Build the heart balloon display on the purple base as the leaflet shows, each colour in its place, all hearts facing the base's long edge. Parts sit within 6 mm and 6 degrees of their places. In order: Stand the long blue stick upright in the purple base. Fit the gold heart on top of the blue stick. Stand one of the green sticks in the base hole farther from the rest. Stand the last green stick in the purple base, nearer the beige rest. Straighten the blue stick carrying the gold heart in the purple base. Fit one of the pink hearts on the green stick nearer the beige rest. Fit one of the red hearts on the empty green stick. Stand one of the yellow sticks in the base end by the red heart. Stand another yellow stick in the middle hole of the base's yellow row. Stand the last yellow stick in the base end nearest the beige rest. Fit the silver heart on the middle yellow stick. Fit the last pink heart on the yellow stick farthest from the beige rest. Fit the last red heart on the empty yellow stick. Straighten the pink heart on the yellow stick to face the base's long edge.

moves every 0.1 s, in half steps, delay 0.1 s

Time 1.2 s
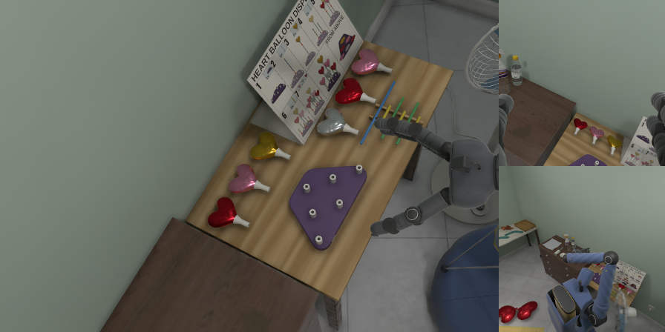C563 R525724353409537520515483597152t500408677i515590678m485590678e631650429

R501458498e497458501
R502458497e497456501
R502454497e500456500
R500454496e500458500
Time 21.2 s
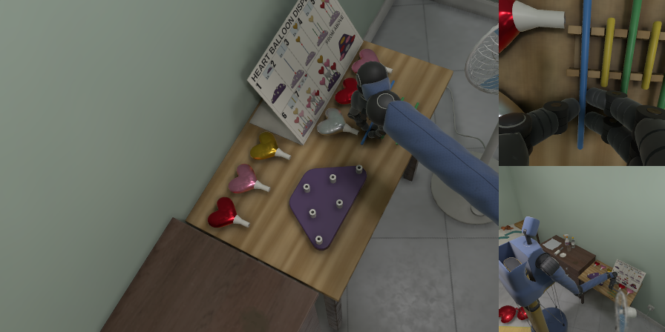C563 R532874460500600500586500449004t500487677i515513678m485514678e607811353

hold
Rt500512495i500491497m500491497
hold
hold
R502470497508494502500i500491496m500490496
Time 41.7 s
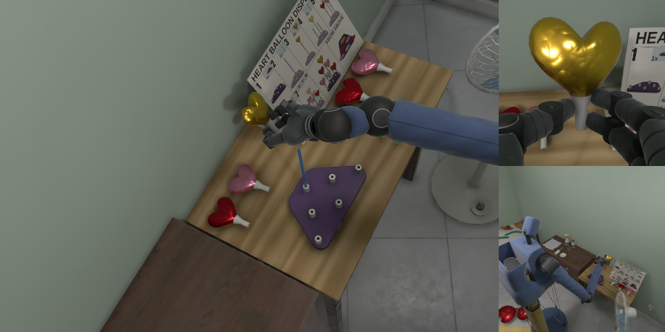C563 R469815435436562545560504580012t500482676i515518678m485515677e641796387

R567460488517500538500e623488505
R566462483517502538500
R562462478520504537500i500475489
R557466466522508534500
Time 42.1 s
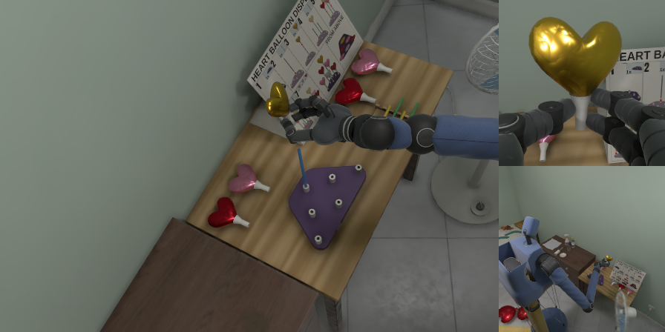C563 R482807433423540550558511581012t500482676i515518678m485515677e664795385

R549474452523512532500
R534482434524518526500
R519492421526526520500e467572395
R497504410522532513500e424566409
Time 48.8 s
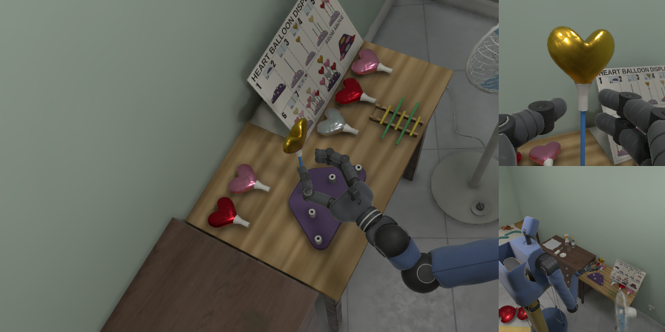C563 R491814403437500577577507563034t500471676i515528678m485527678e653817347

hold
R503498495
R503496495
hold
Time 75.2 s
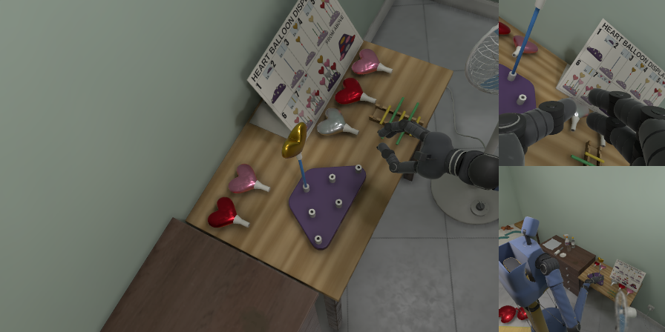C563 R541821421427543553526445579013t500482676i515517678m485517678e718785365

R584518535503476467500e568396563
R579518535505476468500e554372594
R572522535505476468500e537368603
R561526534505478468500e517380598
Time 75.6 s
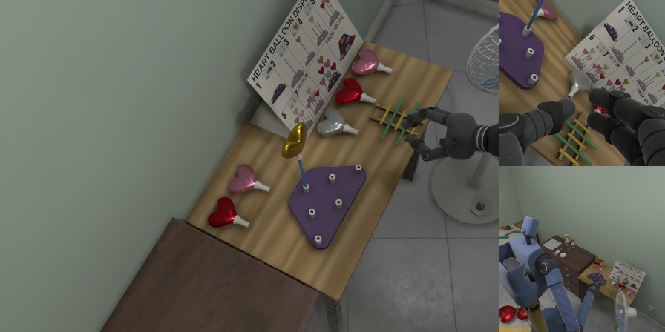C563 R558826428430557543499439579013t500481676i515517679m485517678e730762378

R552528530503478467500e500394591
R541530529503478467500e484412583
R532536528504476465500
R521542528506476466500
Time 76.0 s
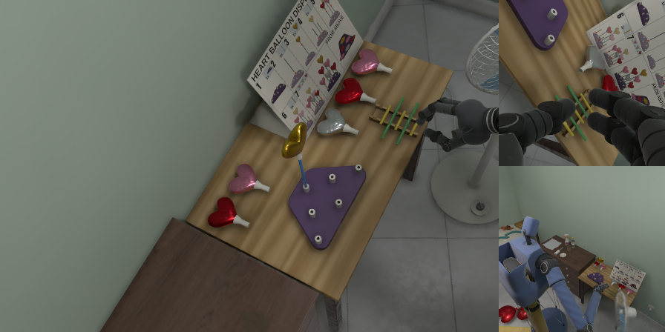C563 R567834434439571535472440575014t500481676i515517679m485517678e729744394

R509544528506478466500
R496548526503478467500e437540528
R484550523503478467500e430586501
R471554518505480468500e416622481
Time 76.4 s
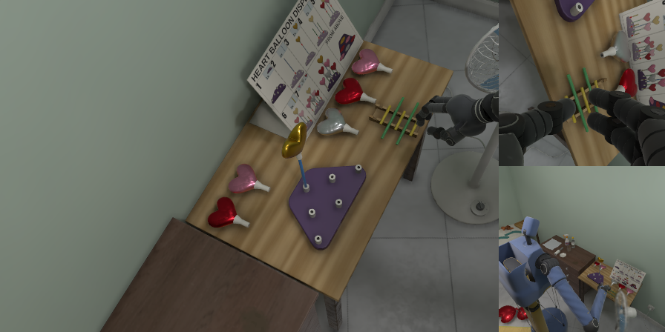C563 R567845441451582529448446566014t500481676i515517679m485517678e719749400

R460554516506482471500e401634472
R455558513504482470500e387634471
R452558511505482468500e376616478
R455556509505482468500e378580498
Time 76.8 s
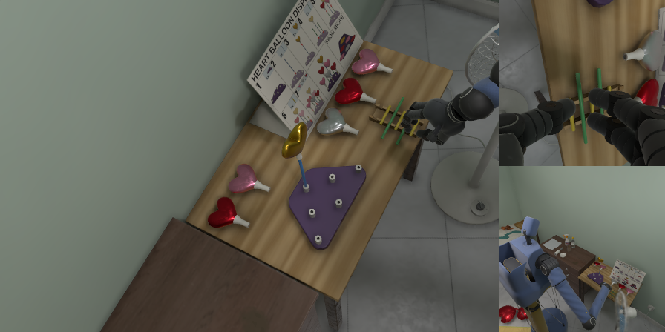C563 R559857444465590527429456555014t500481676i515517679m485517678e699773394

R467550509505484473500e401544511
R483538506503488479500
R495520501
hold
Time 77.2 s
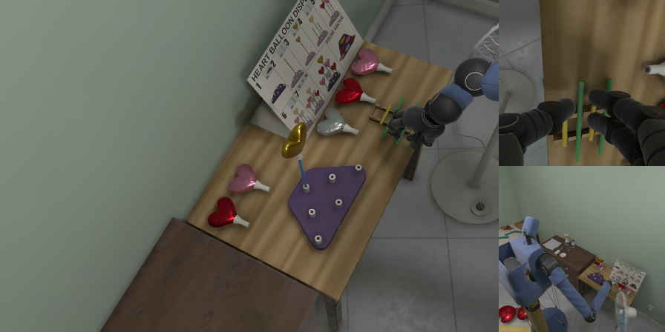C563 R555865446476594526419466548014t500481676i515517679m485517678e685779396

hold
hold
R492514498
R487530499
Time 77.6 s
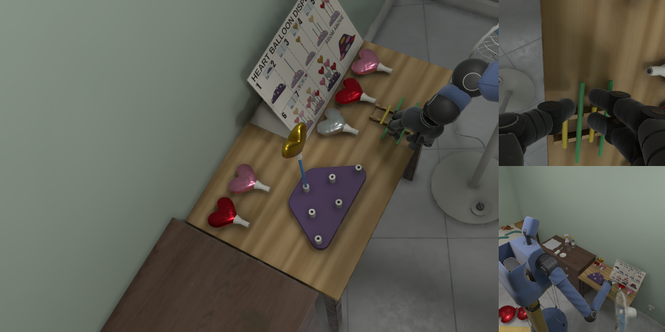C563 R555866446476594526419466548014t500481676i515517679m485517678e684780396

R487538502502498501500
R491532507
R495522504
R496510502
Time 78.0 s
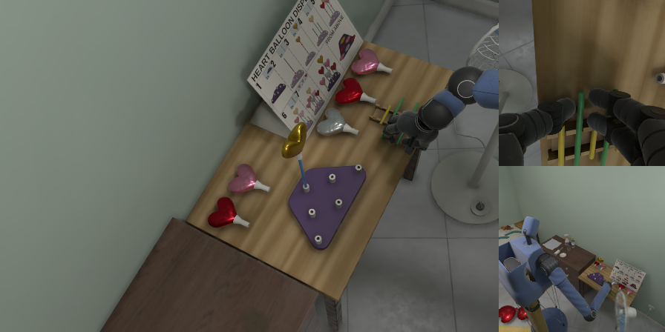C563 R552874448476593526419466547014t500481676i515517679m485517678e682782394

hold
R499500497t500500501
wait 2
Rt500504500i500494499m500495500
hold
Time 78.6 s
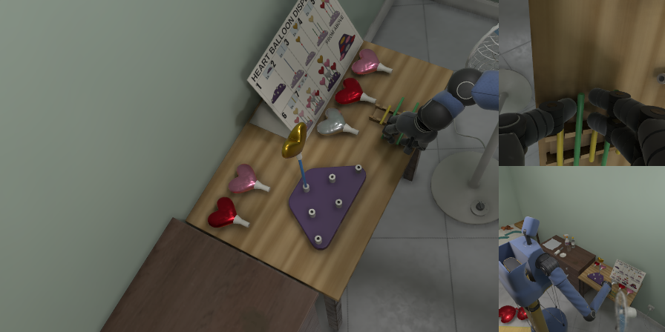C563 R552874448476593526419466547012t500483676i515517679m485517678e682782394

Rt500504500i500494500m500495500
Rt500499500i500499500m500495500
Ri500501500m500495500
Rt500502499i500497498m500498499
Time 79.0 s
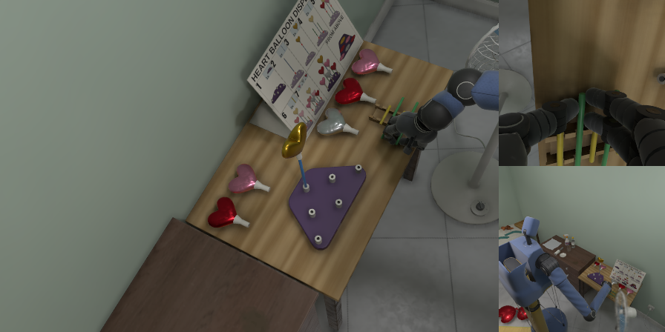C563 R552874448476593526419466547005t500485676i515513679m485513679e682782394

Rt500508498i500493498m500496498
Rt500512495i500490496m500493496
Rt500512495m500492496
hold
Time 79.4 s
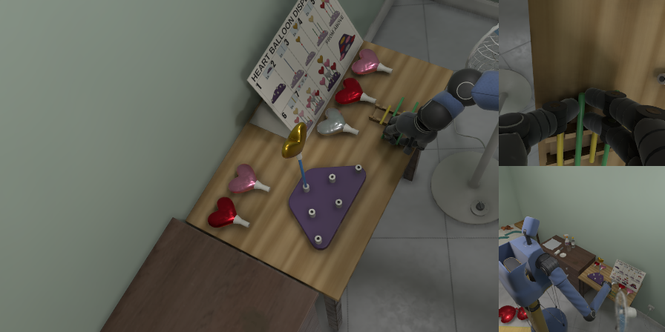C563 R552874448476593527419466547003t500486676i515512678m485512678e682782394

Ri500491497
hold
hold
R499468495496506507500
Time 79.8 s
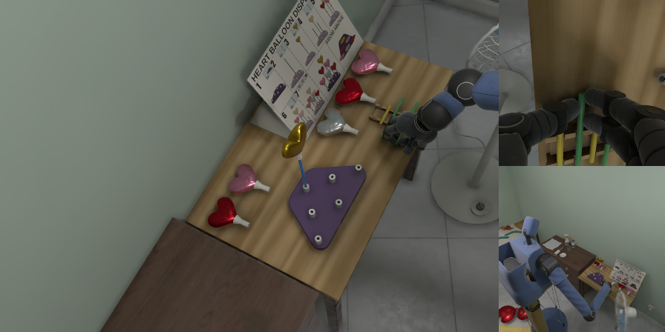C563 R552874448476593527419466547003t500486676i515512678m485512678e682782394

R494442490495510513500
R476436477495518520500
R457448459495524525500
R440454444495526527500
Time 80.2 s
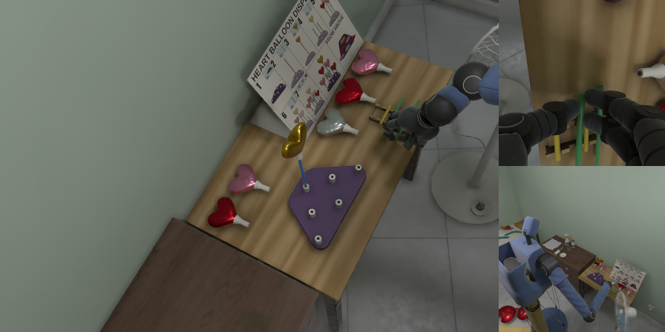C563 R549864445468591526428459556003t500486676i515512678m485512678e685784391

R432456434496528526500
R428456430498528527500
R429454428497528528500
R432452426496526530500
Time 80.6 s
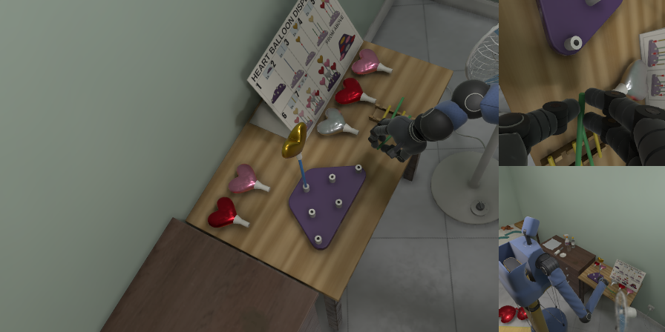C563 R534855432457585531449449569003t500486676i515512678m485512678e683793380

R433450424496524530500e488540449
R433448424496524530500e489536452
R436448423493522531500e490534450
R439446422492520533500e492532447
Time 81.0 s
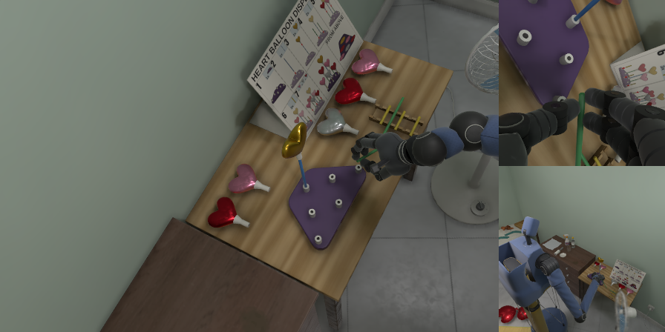C563 R520844417446577536474445579003t500486676i515512678m485512678e681802369

R442444422493518535500e494528448
R444442421493516535500e494528448
R449442421492514537500e492530447
R452446428492514537500e489530443
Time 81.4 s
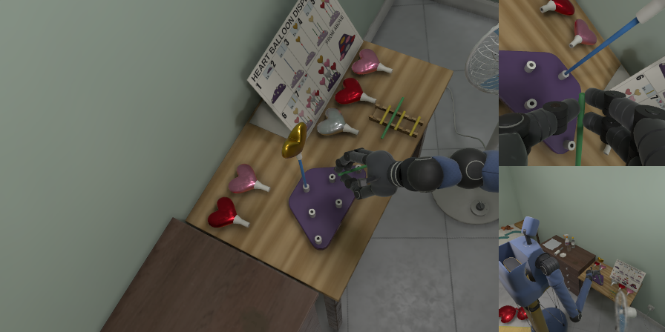C563 R508832402435565538497447585003t500486676i515512678m485512678e679808357

R454454436492514537500
R460462446492514537500
R465472456492512537500
R468480467490512536500
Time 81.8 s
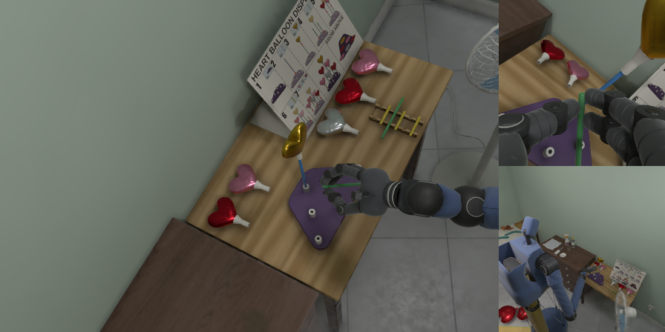C563 R499822390424550541518456588003t500486676i515512678m485512678e676815342

R471486478489512538500
R478496487488512537500t500510496i500490496m500492497
R482502494488512537500
R485508505489512535500e494508466
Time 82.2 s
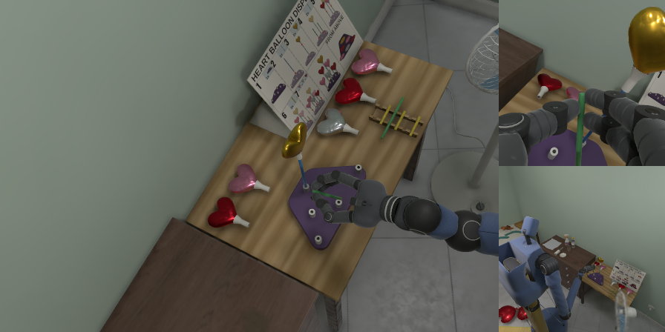C563 R493820387417534543535471589003t500486676i515511678m485512678e674819329

R488516512489512535500
R489522515489512535500
R489526515487512534500
R485530514490512529500
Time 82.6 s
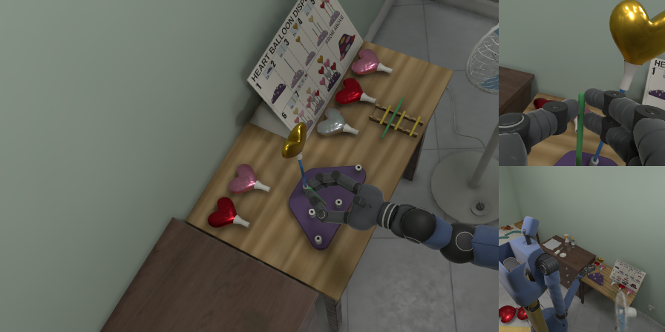C563 R490823390414517548547490588003t500486676i515511678m485512678e671821320

R484534511492510521500
R488524505496506511500
R496510500
hold
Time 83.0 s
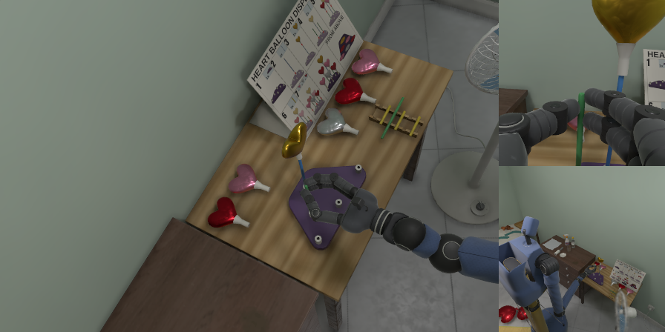C563 R488828392415509552553501585003t500486676i515511678m485512678e667822315

R502498497500502500500
hold
hold
hold
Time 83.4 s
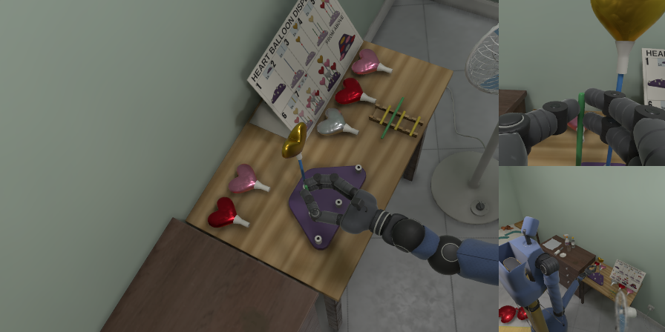C563 R488828392416509553553501585003t500486676i515511678m485512678e666822314

R502504497502500501500
R502508497502498504500
R503512495
R504512498501498503500
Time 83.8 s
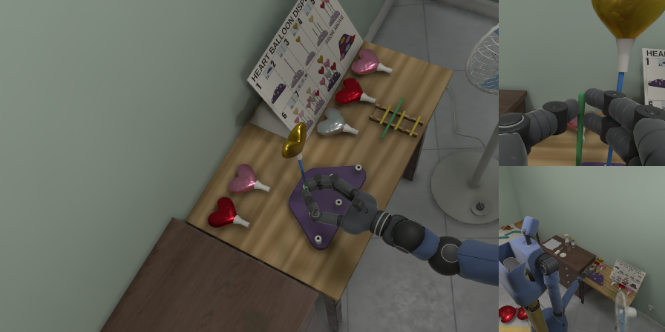C563 R488830392415507552553501585003t500486676i515511678m485512678e667822315

R502510497
R501510498502500501500
R499510497
R499510497
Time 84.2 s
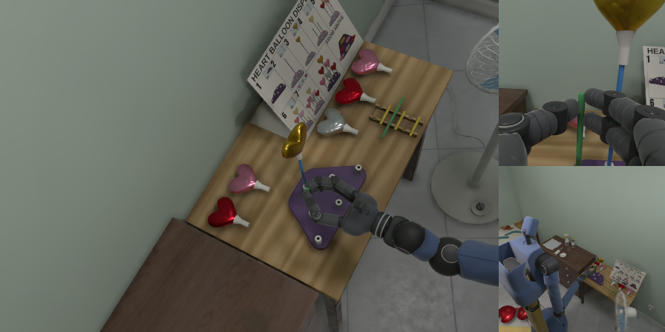C563 R488832392415506552552501585003t500486676i515511678m485512678e667822314

R500510496
R502510497
R502510497e498500515
R501510498
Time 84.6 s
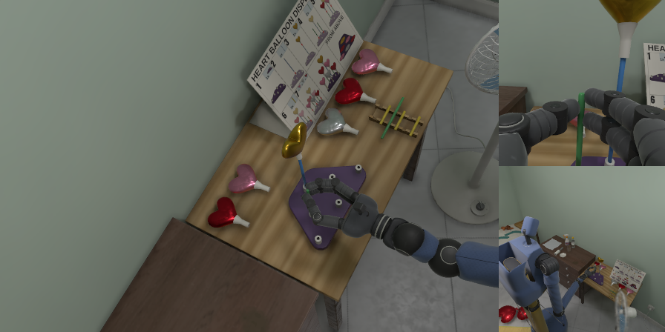C563 R488835392415506552552501585003t500486676i515511678m485512678e667822315

R499510497
R499510497
R500512496
R502512497
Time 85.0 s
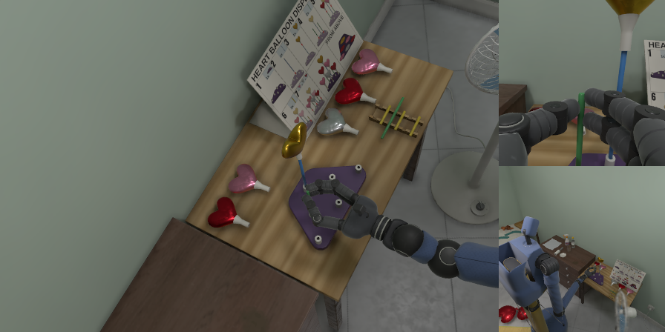C563 R488837392415506552552501585003t500486676i515511678m485512678e667823315

R501510498
R501510498
R499510497
R500512496
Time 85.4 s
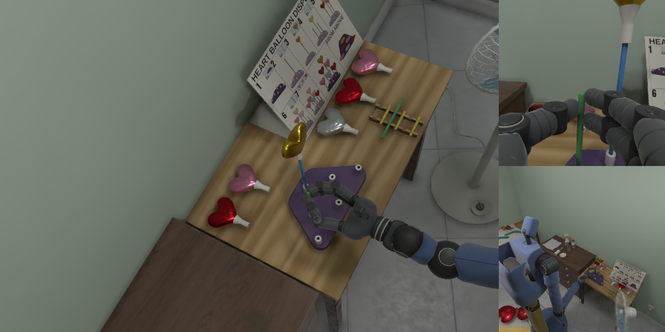C563 R488840392415506552552501585003t500486676i515511678m485512678e667823314

R499508497
hold
R501502498
hold
R501498498
hold
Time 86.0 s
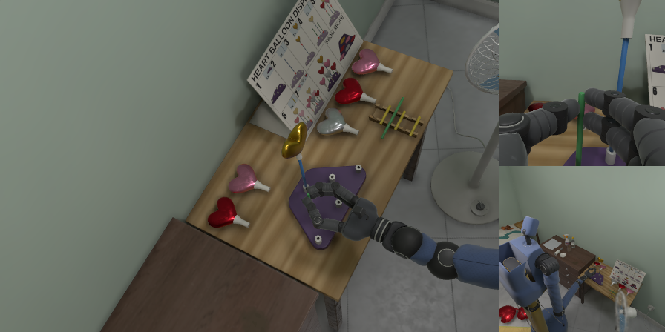C563 R488841392415506552552501585003t500486676i515511678m485512678e666823314

hold
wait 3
Rt500509497m500493498
R500500496t500504498i500496498m500497499
Rt500499500i500501500m500501500
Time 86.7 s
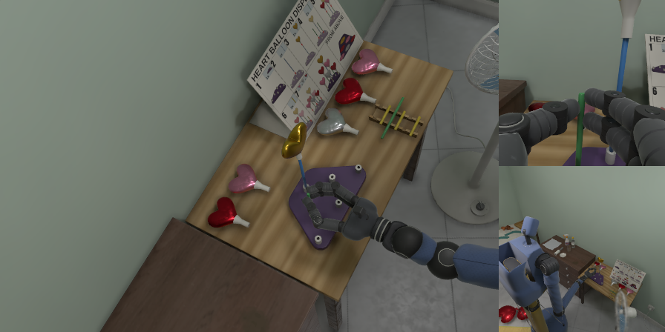C563 R488841392415506552552501585003t500486676i515511678m485512678e666823314

Rt500498500i500502500m500502500
Rt500497500i500503500m500503500
Ri500503500m500503500
hold
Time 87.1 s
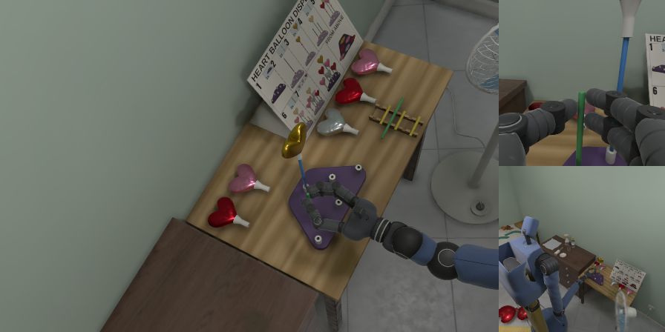C563 R488841392415506552552501585009t500483676i515514678m485515678e666823314

Ri500503500m500502500
R502496497
R517488487502498497500t500499500
R540478472504494489500
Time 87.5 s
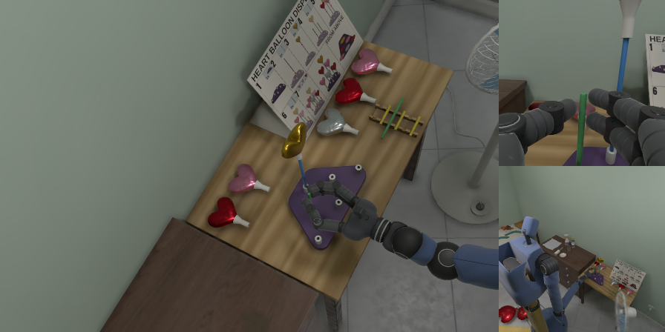C563 R489840391415507552552500585012t500482676i515517678m485516678e668822314

R551476460509490480500
R550484455512490472500
R540496456514490469500
R532504461513490466500
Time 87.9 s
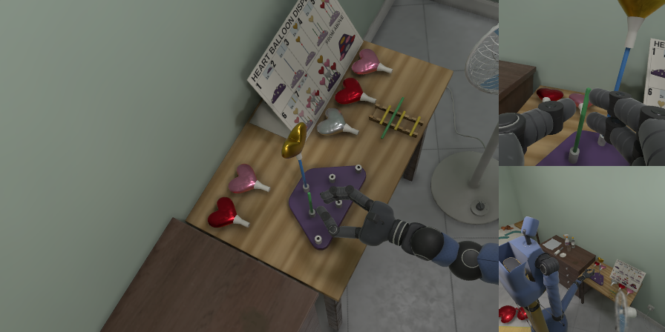C563 R499837383414518547545485588013t500482676i515517678m485517678e681819316

R531508474514490464500e532484540
R533508487514490464500e529482549
R535508504516490465500e526480562
R535508516516488465500e524480570
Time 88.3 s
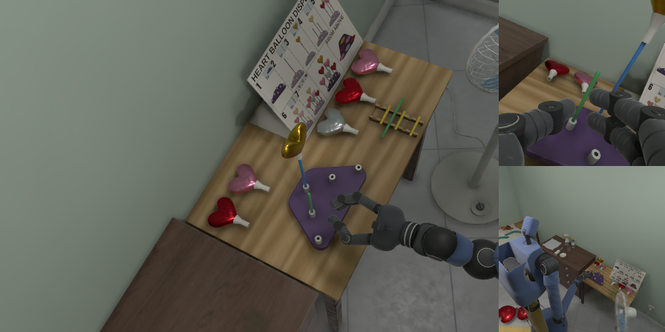C563 R506840380417535544533466588013t500482676i515517678m485517678e688816323

R534508529513488466500e521476582
R535510539513486466500
R533510550513486466500
R534512557513486466500
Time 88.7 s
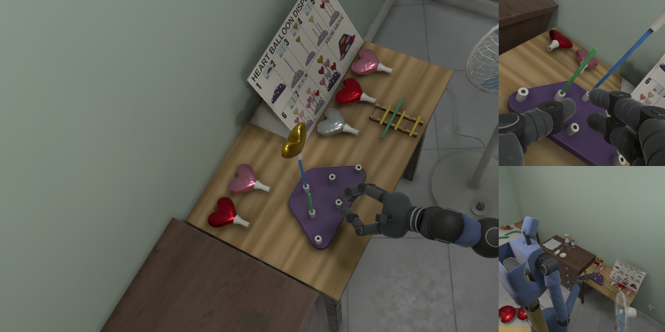C563 R513843388424550541514451586013t500482676i515517678m485517678e692810339

R533512566513484466500
R534514573513484466500
R534514576511482465500e503448610
R536514577510482467500e497448607
